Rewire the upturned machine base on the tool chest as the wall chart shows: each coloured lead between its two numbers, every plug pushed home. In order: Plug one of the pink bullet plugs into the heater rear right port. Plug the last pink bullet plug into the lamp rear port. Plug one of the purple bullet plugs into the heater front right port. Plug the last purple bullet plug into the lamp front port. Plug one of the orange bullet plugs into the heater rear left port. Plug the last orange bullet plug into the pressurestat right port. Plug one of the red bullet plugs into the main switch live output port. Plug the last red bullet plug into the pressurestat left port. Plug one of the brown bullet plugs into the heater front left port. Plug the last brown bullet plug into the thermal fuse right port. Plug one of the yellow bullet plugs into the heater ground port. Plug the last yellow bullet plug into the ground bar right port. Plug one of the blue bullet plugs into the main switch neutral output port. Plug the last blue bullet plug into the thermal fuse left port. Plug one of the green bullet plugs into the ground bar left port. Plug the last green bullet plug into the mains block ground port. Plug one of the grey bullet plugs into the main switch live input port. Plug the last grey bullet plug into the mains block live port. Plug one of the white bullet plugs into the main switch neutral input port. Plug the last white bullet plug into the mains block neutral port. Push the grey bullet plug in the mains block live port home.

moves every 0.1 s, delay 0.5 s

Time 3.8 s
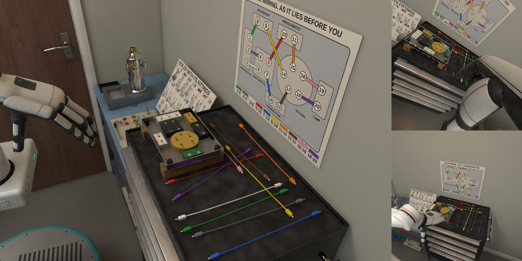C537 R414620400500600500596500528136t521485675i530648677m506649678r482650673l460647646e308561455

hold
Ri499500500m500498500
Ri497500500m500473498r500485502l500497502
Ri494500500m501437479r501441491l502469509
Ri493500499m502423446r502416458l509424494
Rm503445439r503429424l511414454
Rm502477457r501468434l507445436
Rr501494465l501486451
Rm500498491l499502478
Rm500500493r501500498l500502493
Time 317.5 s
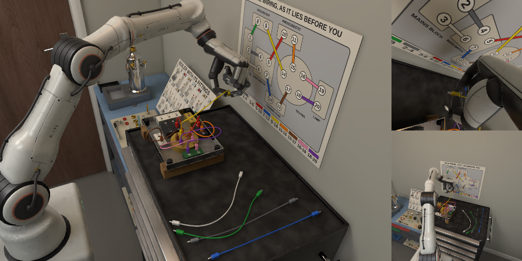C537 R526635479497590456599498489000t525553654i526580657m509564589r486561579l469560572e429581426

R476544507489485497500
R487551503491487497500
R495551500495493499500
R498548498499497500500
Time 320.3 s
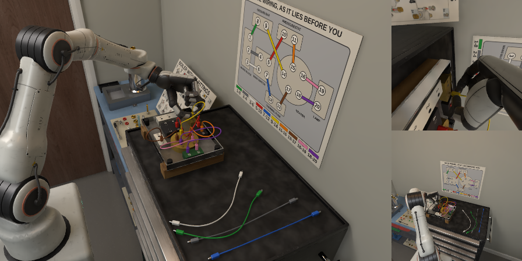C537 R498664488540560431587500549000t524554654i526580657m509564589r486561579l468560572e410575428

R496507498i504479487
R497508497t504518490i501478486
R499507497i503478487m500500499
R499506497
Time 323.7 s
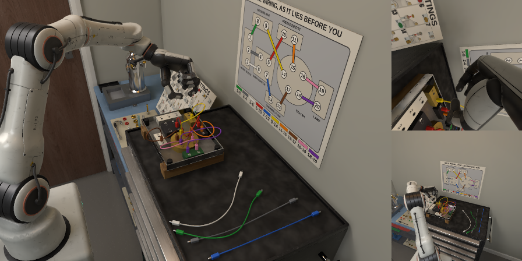C537 R491650499534572440587500549008t524546654i525588657m509562605r486557593l470556583e407571423

R535477455
R536483453
R537489452
R538494450502502500500
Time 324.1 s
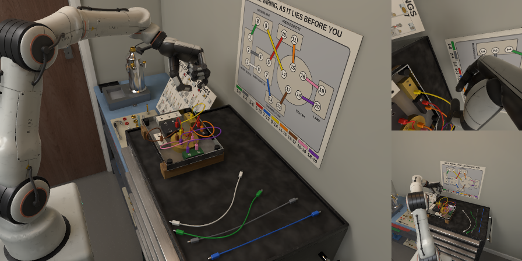C537 R501635487532576443587501549008t524546654i525588657m509562605r486557594l469555585e408566413

R539496450506509501500
R539496450510516503500
R539496450514521504500
R538498450516524503500
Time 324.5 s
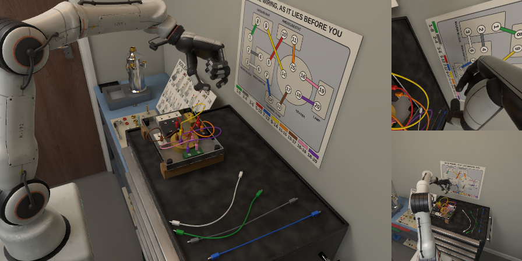C537 R517625468531576443587501549008t524546654i525588657m509562605r486557594l469555585e408563403

R539502450518527501500
R538509451520529499500
R535518452521530497500
R532525455521531495500
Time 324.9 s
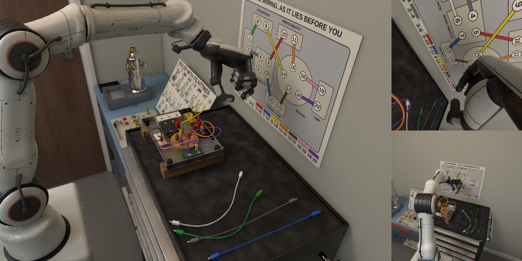C537 R532623450524580445591500540008t524546654i525588657m509562605r486557594l469555585e412562398

R529532458520532492500
R528537461519531489500
R526540464517530487500
R525543464515530485500
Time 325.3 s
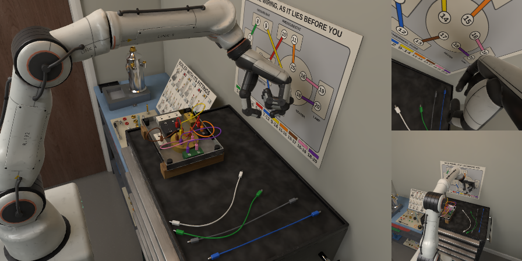C537 R550626427500594467600500497008t524546654i525588657m509562605r486557594l469555585e424566397

R522543469512527485500
R519547472510525485500
R514550480508522486500
R508551489506518488500
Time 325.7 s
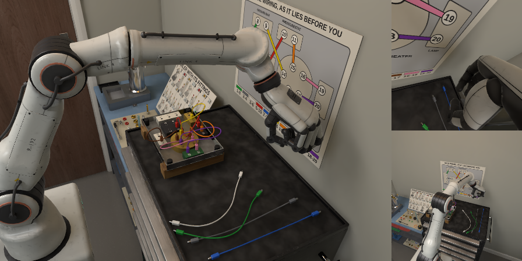C537 R564639410501600499588499452008t524546654i525588657m509562605r486557594l469555585e433569392

R503547496503512491500
R500539500501507495500
R498522502500503497500
R498507502
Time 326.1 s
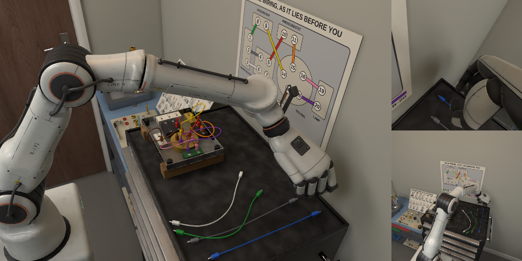C537 R576658396524596515559498420008t524546654i525588657m509562605r486557594l469555585e439572390

hold
hold
hold
hold
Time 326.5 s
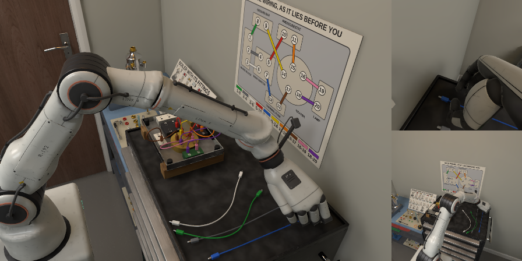C537 R580678393539591516542497409008t524546654i525588657m509562605r486557594l469555585e445577391

hold
R498500501
hold
hold
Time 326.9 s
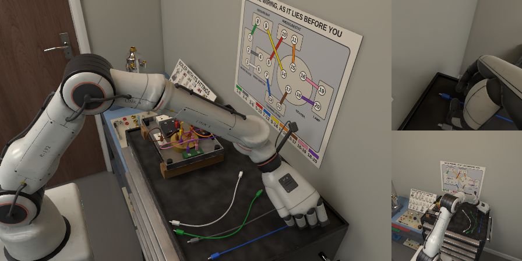C537 R579680393540590515542497409008t524546654i525588657m509562605r486557594l469555585e445578392

hold
R509503502500502500500i500499499
R518507505t500503499i500497498m500500498r500500498l501501499
R515511504t500502500i500498500m499500500r500500501l501500500
R507510501500501500500t500501500i500499500r500501500
